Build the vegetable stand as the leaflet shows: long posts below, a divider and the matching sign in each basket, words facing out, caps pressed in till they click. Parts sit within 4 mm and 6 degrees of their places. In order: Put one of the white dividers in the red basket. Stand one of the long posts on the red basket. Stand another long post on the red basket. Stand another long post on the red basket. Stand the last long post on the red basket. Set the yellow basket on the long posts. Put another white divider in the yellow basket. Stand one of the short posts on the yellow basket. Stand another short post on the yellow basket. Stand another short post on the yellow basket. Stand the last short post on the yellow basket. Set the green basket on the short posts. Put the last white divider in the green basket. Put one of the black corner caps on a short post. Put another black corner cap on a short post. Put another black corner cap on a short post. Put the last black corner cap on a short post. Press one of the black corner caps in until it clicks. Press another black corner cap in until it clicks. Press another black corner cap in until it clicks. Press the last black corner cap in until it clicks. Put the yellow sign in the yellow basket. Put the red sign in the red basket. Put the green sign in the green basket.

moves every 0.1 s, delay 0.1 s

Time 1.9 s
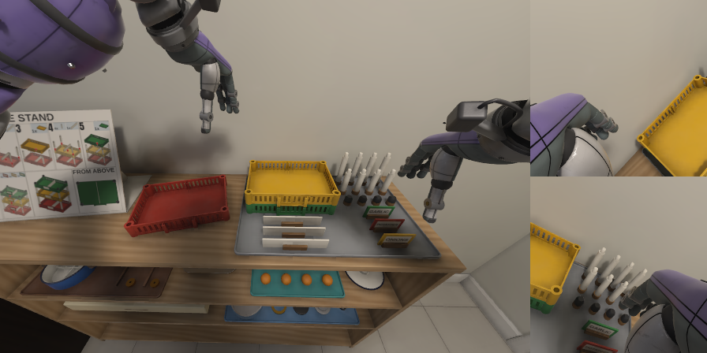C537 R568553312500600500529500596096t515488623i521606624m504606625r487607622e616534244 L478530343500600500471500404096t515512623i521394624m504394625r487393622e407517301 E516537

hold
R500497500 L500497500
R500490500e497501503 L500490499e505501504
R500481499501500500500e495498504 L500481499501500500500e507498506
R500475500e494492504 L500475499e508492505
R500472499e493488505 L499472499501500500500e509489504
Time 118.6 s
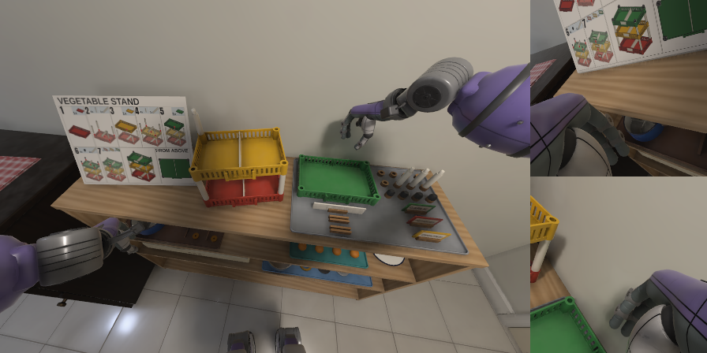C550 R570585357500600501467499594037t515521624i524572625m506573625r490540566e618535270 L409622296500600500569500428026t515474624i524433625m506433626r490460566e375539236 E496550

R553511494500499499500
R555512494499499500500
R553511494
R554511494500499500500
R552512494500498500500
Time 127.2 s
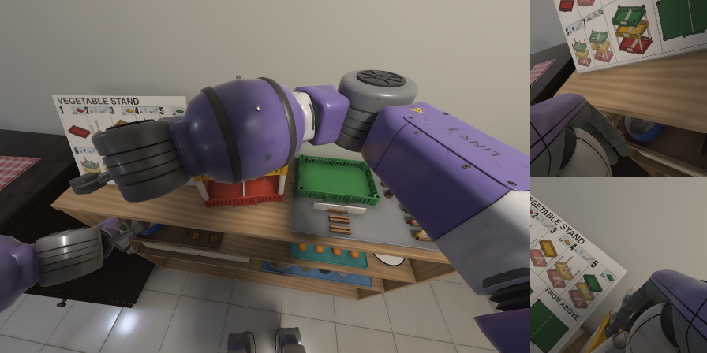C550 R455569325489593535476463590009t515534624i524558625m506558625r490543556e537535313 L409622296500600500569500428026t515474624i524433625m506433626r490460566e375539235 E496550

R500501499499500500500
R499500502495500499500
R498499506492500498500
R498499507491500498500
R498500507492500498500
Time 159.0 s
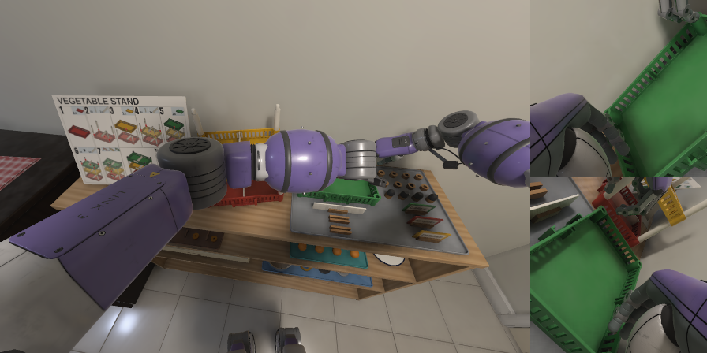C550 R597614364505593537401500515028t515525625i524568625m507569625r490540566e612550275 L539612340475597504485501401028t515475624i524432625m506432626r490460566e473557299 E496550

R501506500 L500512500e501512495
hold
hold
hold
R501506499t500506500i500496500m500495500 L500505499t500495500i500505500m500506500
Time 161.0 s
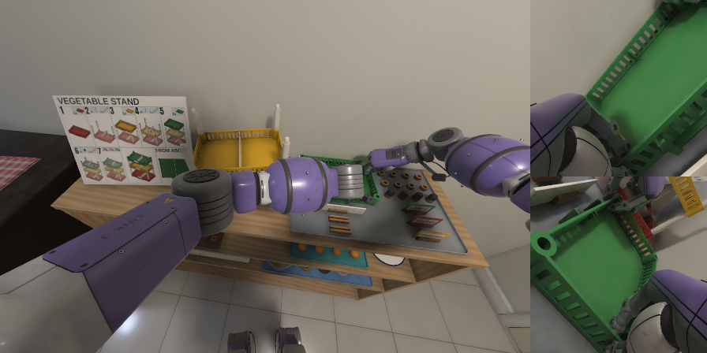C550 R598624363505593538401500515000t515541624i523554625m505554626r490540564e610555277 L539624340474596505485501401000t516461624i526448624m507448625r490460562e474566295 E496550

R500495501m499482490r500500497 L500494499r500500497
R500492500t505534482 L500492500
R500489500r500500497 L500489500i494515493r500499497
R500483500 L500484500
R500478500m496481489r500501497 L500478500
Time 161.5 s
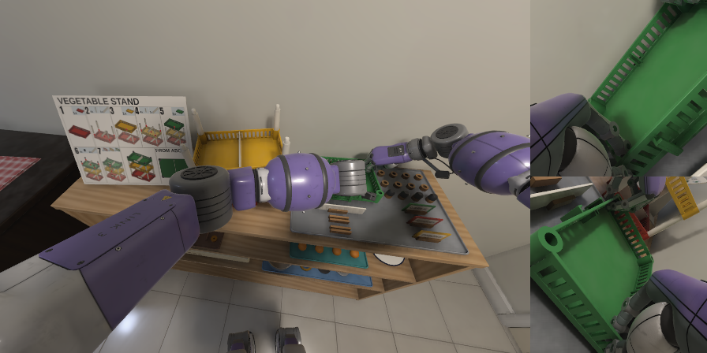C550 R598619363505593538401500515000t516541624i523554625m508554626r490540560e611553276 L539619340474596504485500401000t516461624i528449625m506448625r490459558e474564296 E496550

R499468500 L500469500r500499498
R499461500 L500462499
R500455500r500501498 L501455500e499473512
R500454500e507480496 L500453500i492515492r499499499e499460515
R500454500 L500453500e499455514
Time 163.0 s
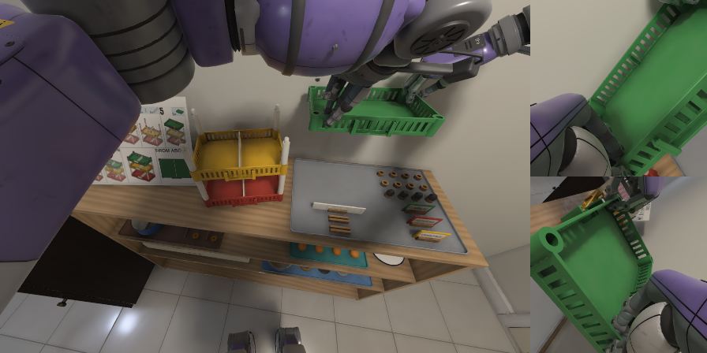C550 R590550364504593538401499513000t515541624i523554625m507554626r490543556e614530277 L532549339474596505486501401000t515461624i520448625m506448625r489457555e467507302 E496550

R458482503501497500500 L460481496501496501500e465477497
R455490503501497500500 L457491496501496501500e461483497
R454496502501497501500 L457497496501496501500e461492498
R454500503502496501500 L457500495501496501500e461497498
R454504503501496501500 L457502495500496501500t503468484i498514494m499518489e461500497
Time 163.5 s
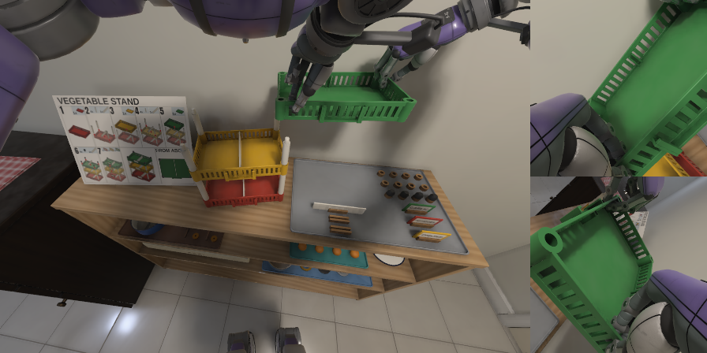C550 R569546365501592540400498507000t515541624i523554625m507554626r490543556e610529283 L512546337473596505492503400000t515461624i522448625m505448625r489457555e448500300 E496550

R453504503501496501500 L456503496500496501500e461500495
R453503503501497501500 L457503496500496501500e463500493
R453504503501497501500 L457503496500496501500e463501491
R454503502502497501500t504533483i498486494m498479487 L458502496501496501500
R454504502502496501500 L458504496501496501500
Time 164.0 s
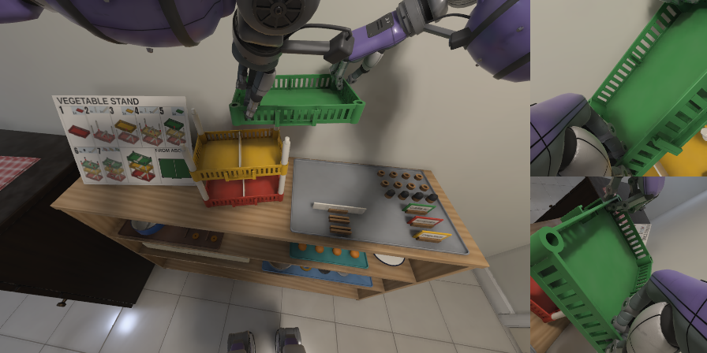C550 R544548367498591541400497501000t515541624i523554625m506554626r490543556e603530291 L489547335471596504499504400000t515461624i523448625m506448626r489457555e427500296 E496550

R454505503501496501500 L458505495500496501500
R455505503501496501500 L459504496501496501500
R455506503501497501500e479499516 L460505496501496501500
R459507502501497501500 L463508496501496501500
R464508502501497501500 L468509497501497501500
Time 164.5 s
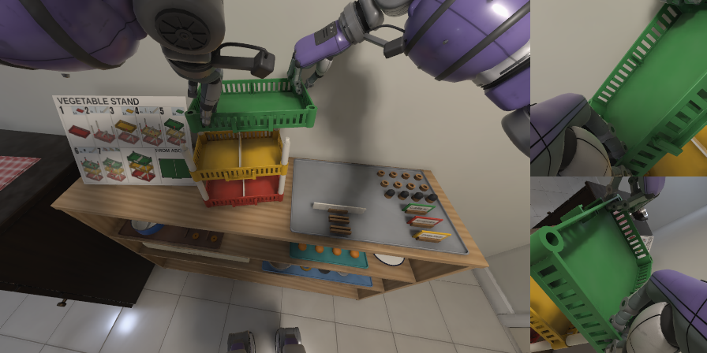C550 R520551368494590542400496494000t515541624i525554625m506554626r490543556e592531300 L467551333470595504506506400000t515461624i523448625m506448625r489457555e409505289 E496550

R476511501501498500500 L478511497500498501500e482505489
R487512500501499500500 L488511498500498501500
R496507500 L497507499
hold
hold
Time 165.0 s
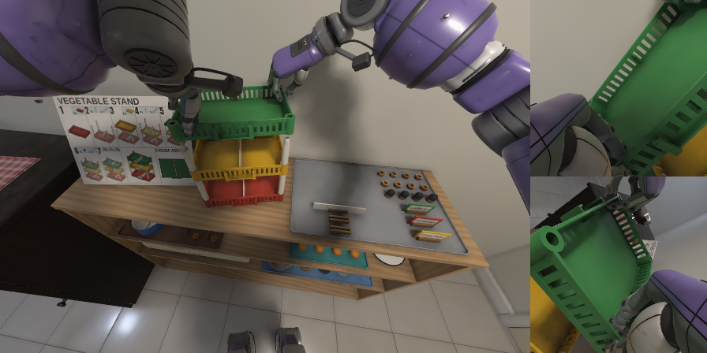C550 R513555369493590543400496492000t515541624i525554625m506554626r490543556e588533302 L461555332469595504508507401000t515461624i523448625m506448626r489457555e404507286 E496550

hold
R499506500501499501500 L499506500501500500500
R499511500502499501500 L499511499t502469484i497513494m498519488
R499509500 L500509499501500501500
Rt504533483m498479486
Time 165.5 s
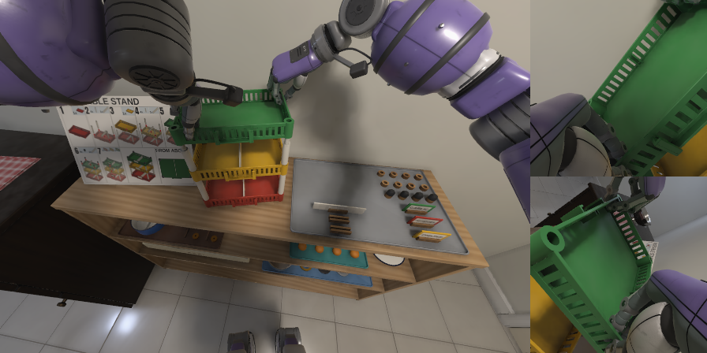C550 R512558369492589544401495491000t515541624i525554625m506554626r490543556e589535302 L461558332469595505508508401000t515461624i521448625m506448625r489457555e404508286 E496550

hold
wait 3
R501500500 L500500500
R501501500 L500501500
R501503500 L500503500500499500500
R500504500 L500504500
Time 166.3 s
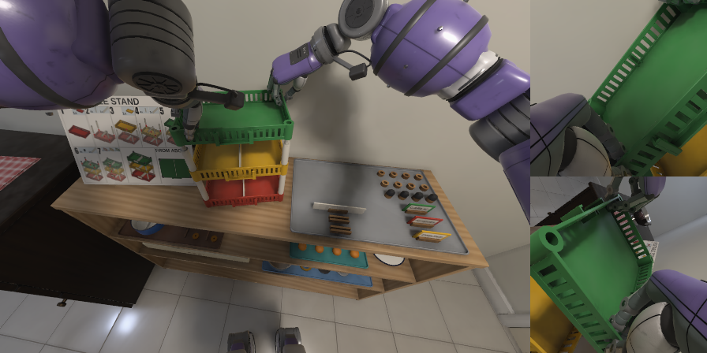C550 R512559369492589544401495491000t516541624i525554625m507554625r490543556e589535302 L461559332468595505508508401000t515461624i521448625m506448625r489457555e405509287 E496550

R500504500 L500503500
R500503500 L500503500
R500502500 L500503500
R500501500
hold
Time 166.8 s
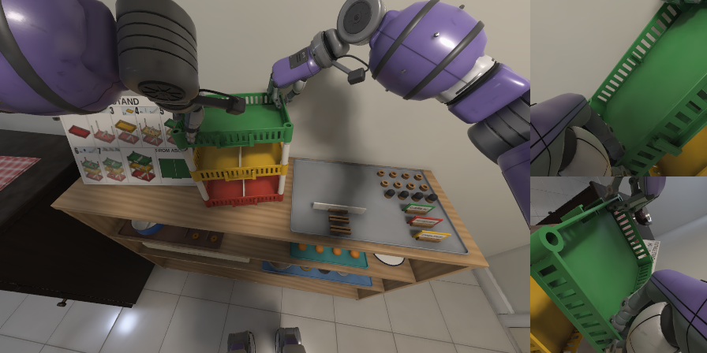C550 R512560369492589544401495491000t516541624i525554625m507554625r490543556e589536302 L461560332468595505509508401000t515461624i521448625m506448625r489457555e405510287 E496550

Lt502469485m498520487
Rt504533483i495485493m498478485
R500500500 L500500499
R500502500 L500501499
R501503500499500500500 L500503499499500500500
R501503500 L500503500
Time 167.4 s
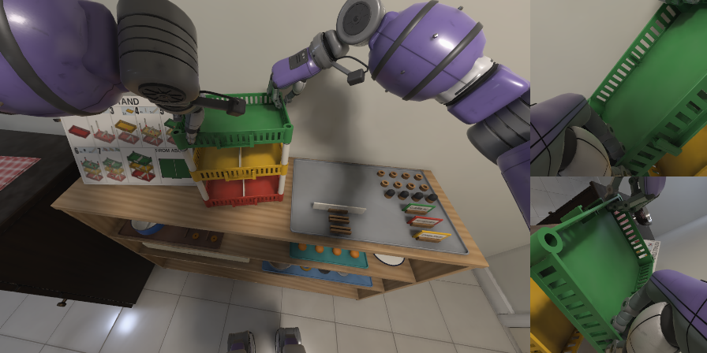C550 R512561369492589544401495491000t515541624i523554625m506554625r490543556e589536302 L461561332469595505509508401000t515461624i521448625m506448625r489457555e405510287 E496550

R500503500 L499503500
R500503500 L499503500
hold
L500501499
hold
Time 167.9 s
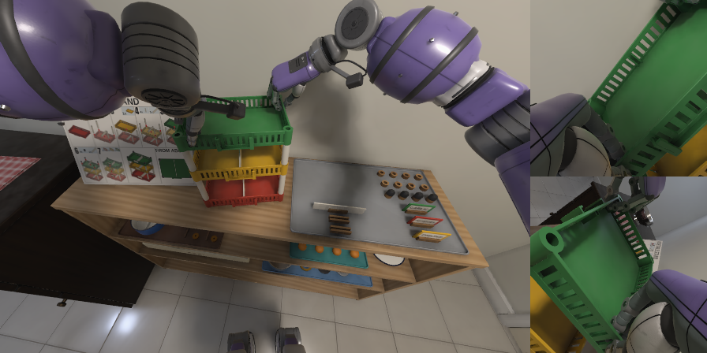C550 R512563369492590543401495491000t515541624i523554625m506554625r490543556e589537302 L461562332469595504508508401000t515461624i521448625m506448625r489457555e405511287 E496550

Lt501469484
hold
R500501500t502517493i498492497m499488493 Lt500484494i500507497m499511494
Rt500499500i500499500m500499500 L500501500t501500500i500501500m500501500
Ri500501500m500501500 Lt500501500i500499500m500499500
R501501501t501499500i500502500m501502500 Lt500501500i499498500m500498500
R501496501t500499500i500502500 L499496500t500501499m500498499
R500485500t500498500i500503500m500502500 L500484500t500502500i499497500m500498500
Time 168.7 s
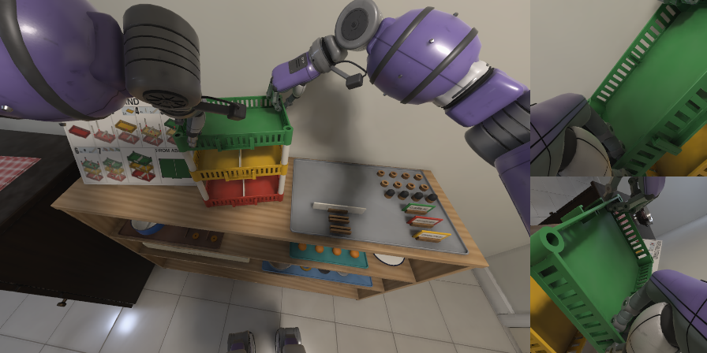C550 R513562369492590543401495491004t515538625i523557625m505557626r490543556e589537302 L461561332468595504509507401004t515464624i521445625m506445626r489457555e405510287 E496550

R501475498500501501500t500491500i500508500m500508500r500499504 L497473499501499499500t500509500i500491500m500490500r500501504
R503473496499504501500t500490500i500509500m501509500r500499505e504484498 L492469496501497498500t500511500i502488500m500488500r501501505e493485488
R507480493498508501500i500506500r500499505 L480473490501493496500t500508500r500500506e485489481
R510489489498512502500r500499505 L466480484501488494500i502495500r500501506e474498473
R513498487497515503500r500499505 L456489480501485493500r500501505e467505466
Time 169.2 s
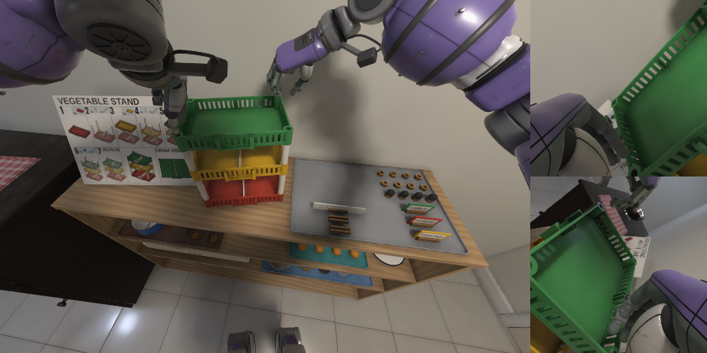C550 R515552366495590543400493502022t515528625i523565625m506566626r490542562e592531300 L453549328473596503519508402025t515474624i522433625m506433626r489458562e398506280 E496550

R515502486496517504500r500499504 L451494478501483492500i501499500r501502504e464510460
R516503485496517504500r500499502 L450497479501483492500e467514458
R516506485496517503500 L449499482501483492500e471517457
R517508485495517503500 L449506486501483493500
R517507485495518504500 L451516490501484493500
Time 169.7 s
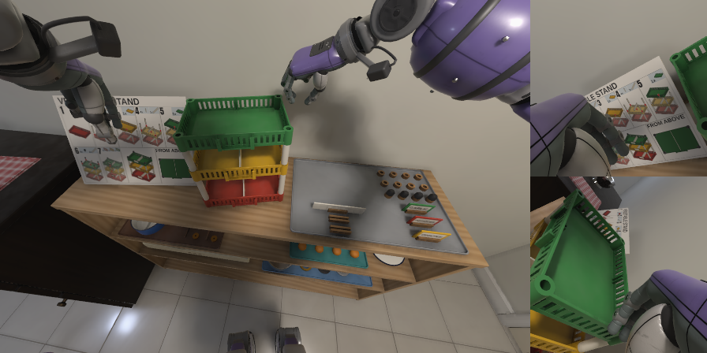C550 R524554358501593537406488533023t515528625i523565625m506566626r490540566e603531291 L427548318488599499549505413026t515474624i523433625m506433626r490460566e381514257 E496550

R517508485496518504500 L456528494501486494500
R516509486496518503500 L463538498501489495500
R517510486495518503500 L471546499501492496500
R517510485495518504500 L477551499501493497500
R517509485496518504500 L484553498501495498500
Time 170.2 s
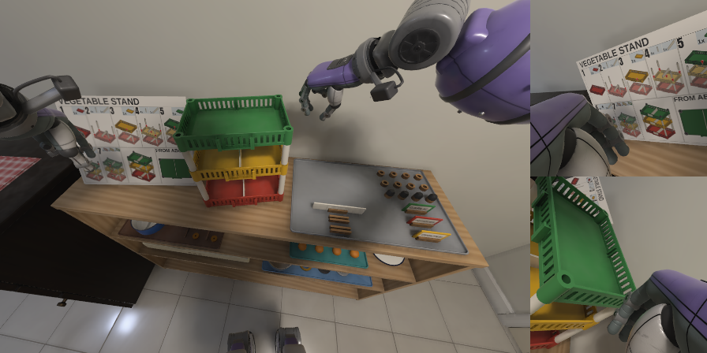C550 R533559350505596528423486562023t515528625i523565625m506566626r490540566e611532283 L409569317498600499565501424026t515474624i523432625m506433626r490460566e375526242 E496550

R517510485496518503500 L489554497501496499500
R517510485495518503500 L494554493
R517510485495518503500 L500552488501498499500
R517510485496518503500 L505548483
R517512485496517504500 L507542481
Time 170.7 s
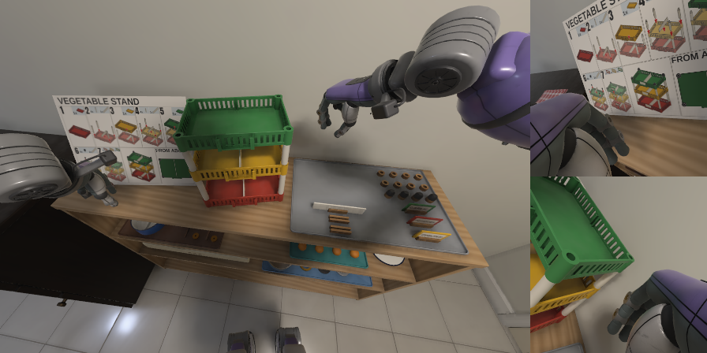C550 R543565341507598518452488587023t515528625i523565625m506566626r490540566e616533275 L407599311500600500569500427026t515474624i523432625m506433626r490460566e374532238 E496550

R517514486496518504500 L507536484500499500500
R517515489496517503500 L504526492
R517519493495517503500 L501517498e501501507
R518523496495517503500 L500508500e500498504
R518527497496517503500
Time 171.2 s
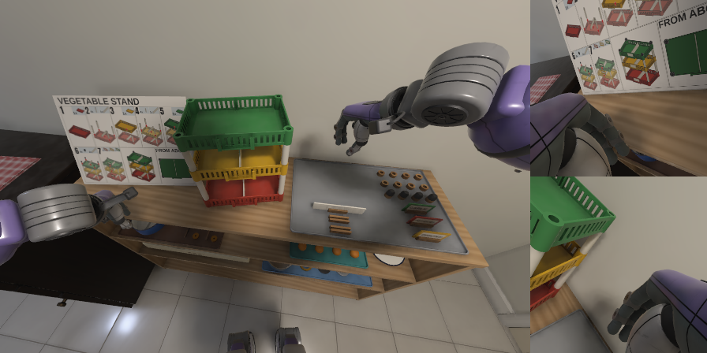C550 R551574336505599509479492597023t515528625i523565625m506566626r490540566e619535269 L408609307500600500569500428026t515474624i523432625m506433626r490460566e375534240 E496550

R517532496496517503500
R515537494496515503500
R513540493497513502500
R510541491498511502500e502508494
R506539489498509501500e501506497
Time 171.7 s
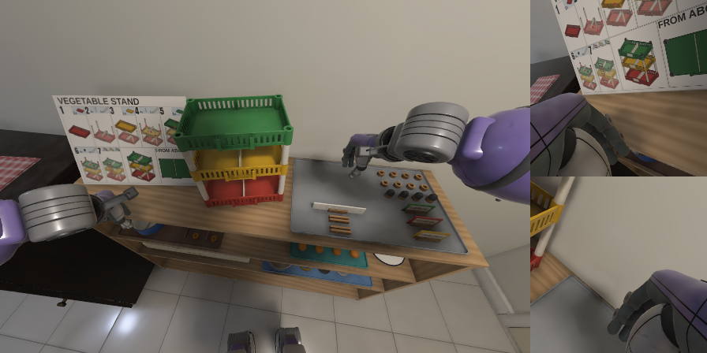C550 R559593333502600502505498600023t515528625i523565625m506566626r490540566e620539265 L408609307500600500569500428026t515474624i523432625m506433626r490460566e375534240 E496550

R504536488499506501500
R502534488499505501500
R501533488
R499530491500502500500
R499526494500502500500
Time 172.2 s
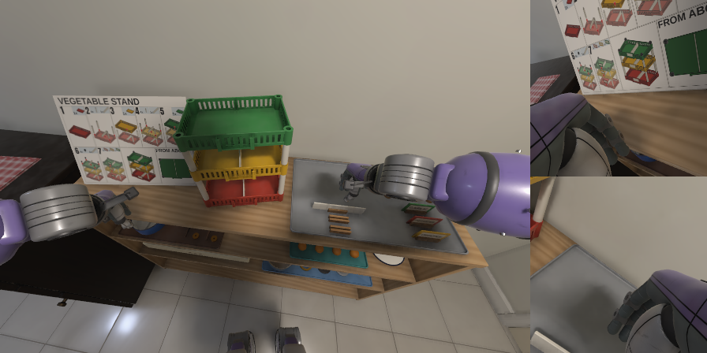C550 R560611327500600500513500599023t515528625i523565625m506566626r490540566e620544264 L408609308500600500569500428026t515474624i523432625m506433626r490460566e375534240 E496550

R500523497
R500516500
R500507500
hold
hold
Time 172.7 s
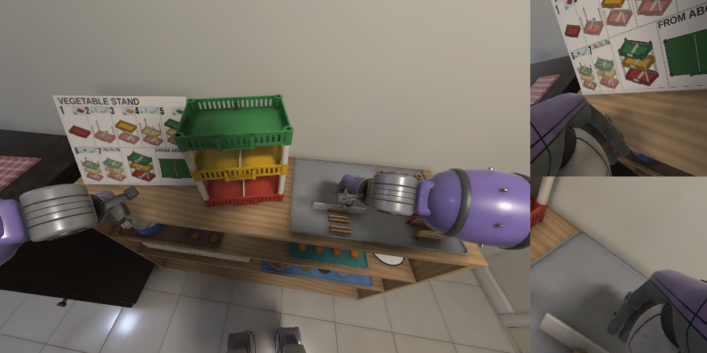C550 R560618326500600500515500599023t515528625i523565625m506566626r490540566e619547265 L408609308500600500569500428026t515474624i523432625m506433626r490460566e375534240 E496550

R500500500
R500503500t500506499i500495500m500494499
R500508499
R500512499t500506500i500495500m500494500
R500514500i500495500m500495500
R500512500t500503500i500495500m500495500
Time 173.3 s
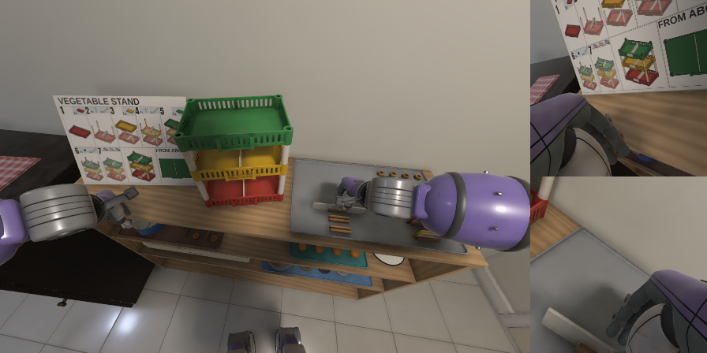C550 R560622326500600500515500599011t515534624i523560625m506560625r490540566e618549266 L408609308500600500569500428026t515474624i523432625m506433626r490460566e375534240 E496550

R500508500t500505500i500495500m500495500
R500504500t500505500i500495500m500495500
Rt500504500i500495500m500495500
Rt500503499i500498499m500498499
Rt501511496i499496498m499496497r500500498
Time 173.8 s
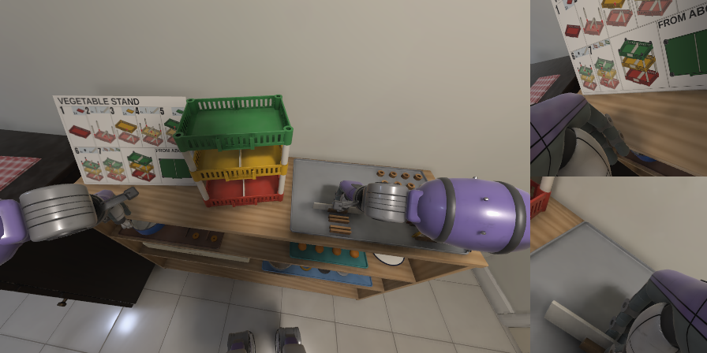C550 R560624326500600500515500599001t515537625i524554626m507554626r490540566e618550266 L408609308500600500569500428026t515474624i523432625m506433626r490460566e375534240 E496550

Rt502518492i498493496m499493495r500500497
Rt502520492i498491496m499491495r500500497
Ri498490496r500500497
Rt502518493r500500497
Rr500500497
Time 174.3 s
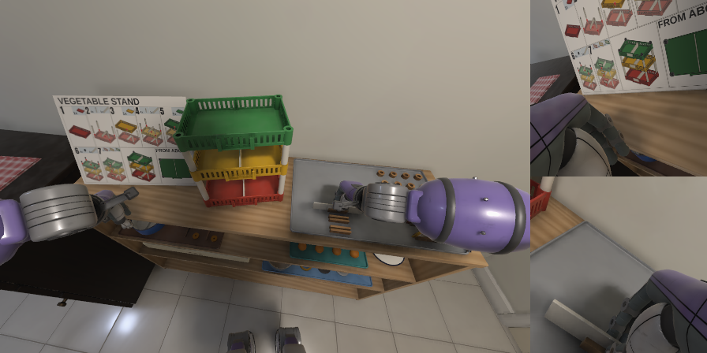C550 R560625326500600500515500599000t515540624i524553625m506554625r490540562e618550266 L408609308500600500569500428026t515474624i523432625m506433626r490460566e375534240 E496550

R500498500r500500497
R500494499
R500488500r500501497
R499483500
R499478500
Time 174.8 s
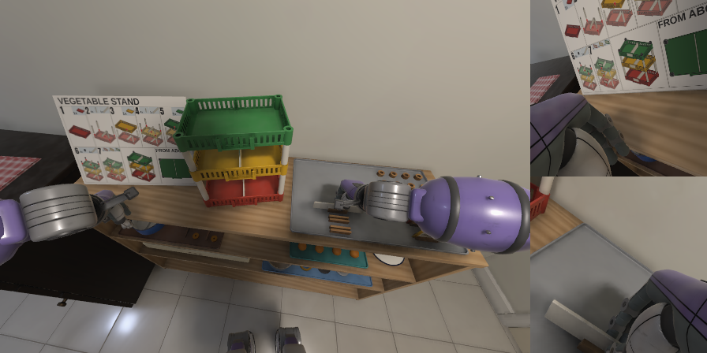C550 R560621326500600500515500599000t515540624i524553625m506554625r490541557e618548265 L408609308500600500569500428026t515474624i523432625m506433626r490460566e375534240 E496550

R500476500r500501499
R501473502
R501471506
R501469510r500501499
R501468511e501487504
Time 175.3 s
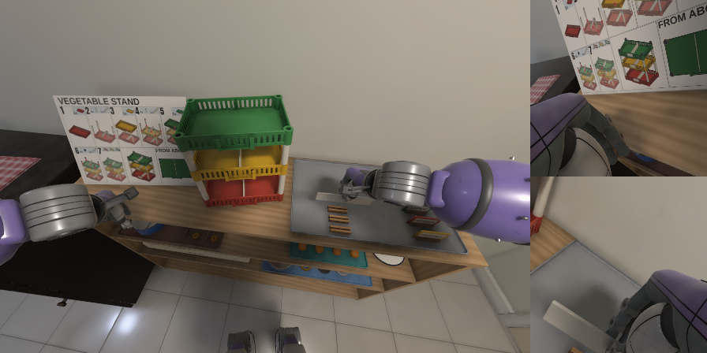C550 R560608327500600500515500599000t515540624i524553625m506554625r490542556e620543264 L408609308500600500569500428026t515474624i523432625m506433626r490460566e375534240 E496550

R501465511
R500464510500499501500
R498462508500498501500
R497460507500497501500
R495460505500497501500
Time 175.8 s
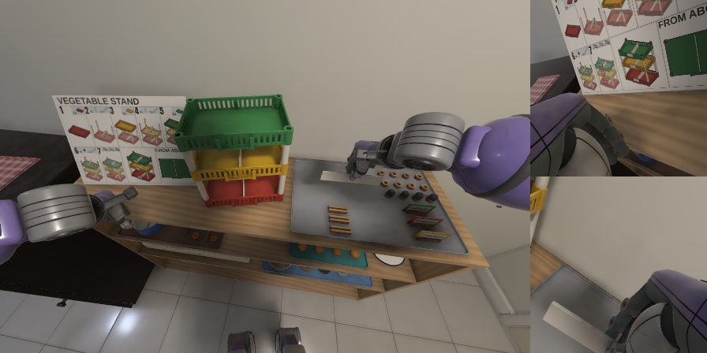C550 R560588332499600500513500599000t515540624i524553625m506554625r490543555e620536265 L408608307500600500569500428026t515474624i523432625m506433626r490460566e375534239 E496550

R493458503501496501500
R490456501502493501500
R486455498502491502500
R481458496502489503500
R476461495503486503500e497488507
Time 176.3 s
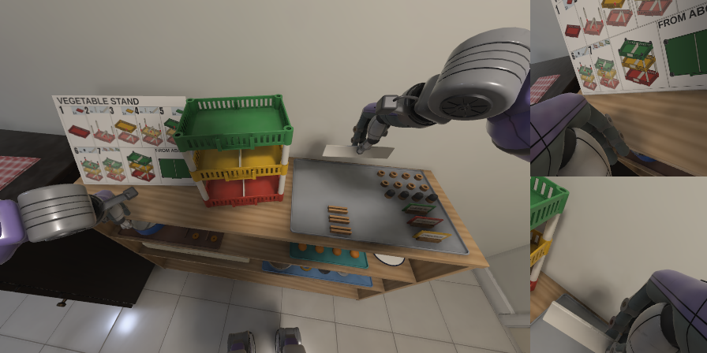C550 R554565333496600503501497600000t515540624i524553625m506554625r490543555e619531268 L408609307500600500569500428026t515474624i523432625m506433626r490460566e375534240 E496550

R473467497504483504500
R472474501504482504500
R472481506503481505500
R472486509504481505500
R472491511504481505500
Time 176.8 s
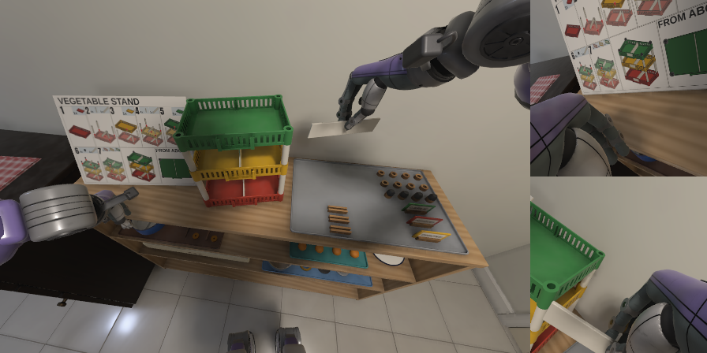C550 R539550334487599507470490595000t515540624i524553625m506554625r490543555e616529274 L409609307500600500569500428026t515474624i523432625m506433626r490460566e375534240 E496550

R473494511504482505500
R473495511504482505500
R473496511504482505500
R473496511504482505500
R473496511504482504500
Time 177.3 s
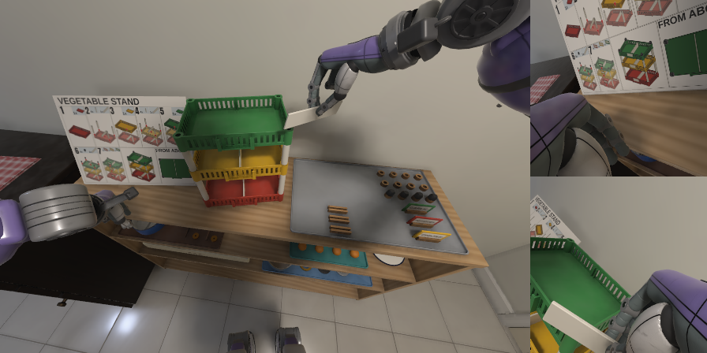C550 R524547339477597508442480579000t515540624i524553625m506554625r490543555e611532282 L408609307500600500569500428026t515474624i523432625m506433626r490460566e375534240 E496550

R473496511505482504500i497489496
R472496511504481505500e484504519
R472496512504481505500
R473496512504482505500
R474496511504482505500
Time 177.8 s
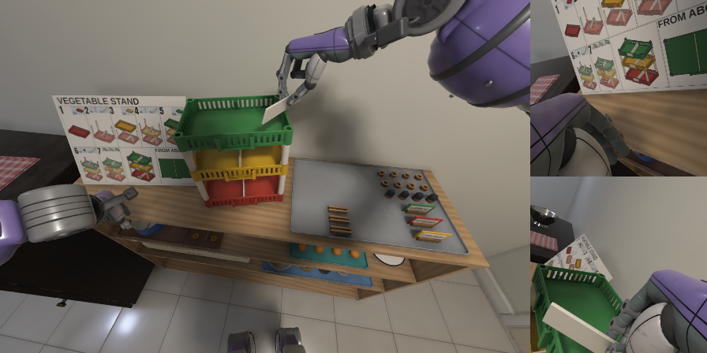C550 R509545345467594505421469553000t515539624i523553625m506553625r490543555e601534293 L408608307500600500569500428026t515474624i523432625m506433626r490460566e375534239 E496550

R474497511504482504500
R473498511505482504500
R473500511505482505500
R475501511504483505500
R477503510504484504500
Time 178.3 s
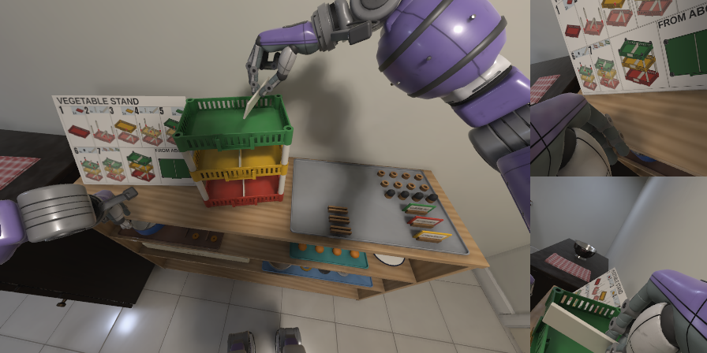C550 R495543351458591499411459522000t515539624i523553625m506553625r490543555e585540304 L409608307500600500569500428026t515474624i523432625m506433626r490460566e375534239 E496550

R478506509504484503500
R481510508504486503500
R485514506503488503500
R492517503502492502500
R497514501501496501500
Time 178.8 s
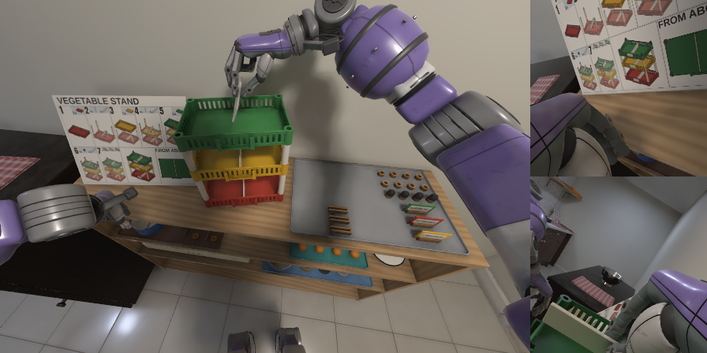C550 R485549355453588493412453495000t515539624i523553625m506553625r490543555e571544309 L409609307500600500569500428026t515474624i523432625m506433626r490460566e375534239 E496550

hold
R500502500
R500500500500500500500
hold
R500501501499500501500
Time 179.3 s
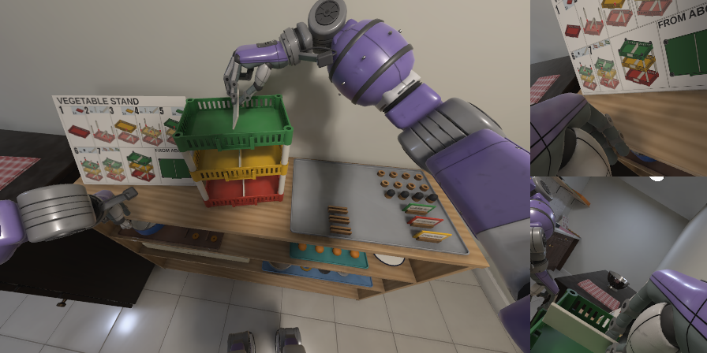C550 R485551355453588493412453494000t515539624i523553625m506553625r490543555e571545309 L409608307500600500569500428026t515474624i523432625m506433626r490460566e375534239 E496550

R500503501497500501500
R500504501497500501500
R500504501
R500503501
R499502502
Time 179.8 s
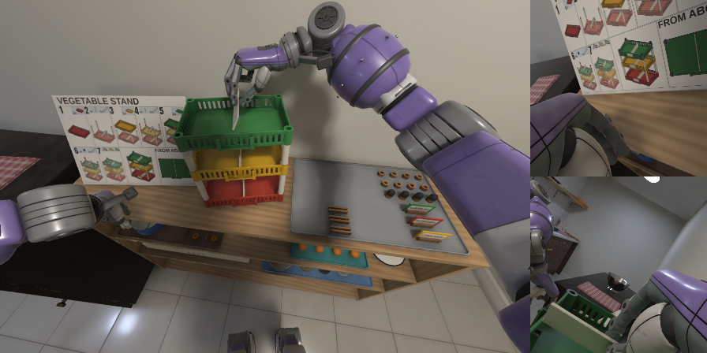C550 R485553355452587490413451496000t515539624i523553625m506553625r490543555e570546309 L409609307500600500569500428026t515474624i523432625m506433626r490460566e375534239 E496550

R499501502501500500500
R500502501503500501500
R501503499504500501500e505500498
R501505498
R500504498
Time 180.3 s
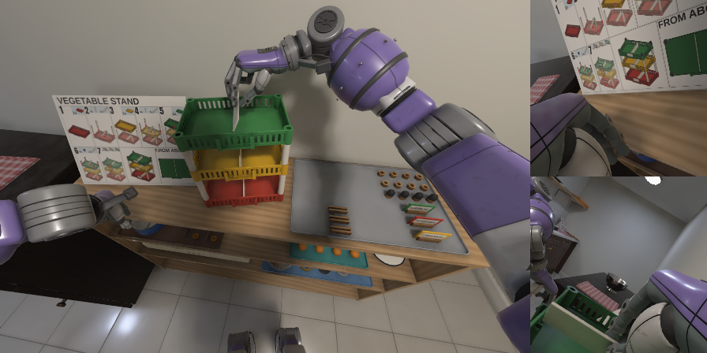C550 R484554356451587494413451494000t515539624i523553625m506553625r490543555e571547308 L408609307500600500569500428026t515474624i523432625m506433626r490460566e375534240 E496550

R500504500
R501501500
R501501500
R501501500500500499500i498489495m500492497
R500501500500500496500
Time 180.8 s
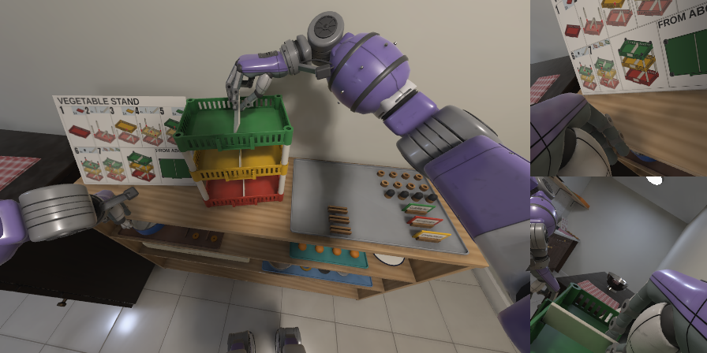C550 R485556356451587494413451494000t515539624i523553625m506553625r490543555e571547308 L408609307500600500569500428026t515474624i523432625m506433626r490460566e375534240 E496550

R499500500500500492500
R496500500501500488500
R495500499502500486500
R494501499501500485500
R494502500501500485500
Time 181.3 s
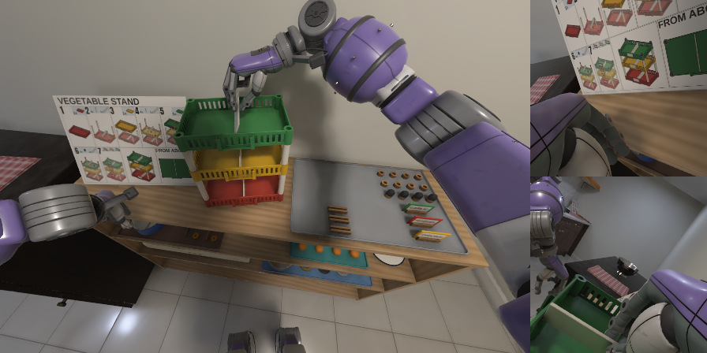C550 R484556355468595495406467493000t515539624i524553625m507553625r490543555e567540311 L408609307500600500569500428026t515474624i523432625m506433626r490460566e375534240 E496550

R493503500501500486500
R494504499501500487500
R496505499501500490500
R497505500501500492500
R498505500
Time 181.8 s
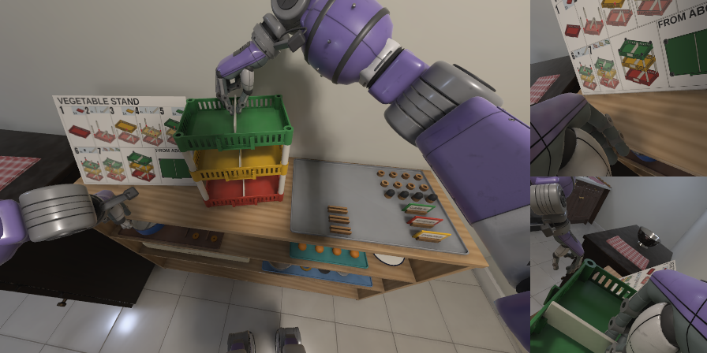C550 R482558355490599496401490493000t515539624i524553625m507553625r490543555e560533313 L409609307500600500569500428026t515474624i523432625m506433626r490460566e375534240 E496550

R499505500
R500506500
R500506500
R500504500
hold
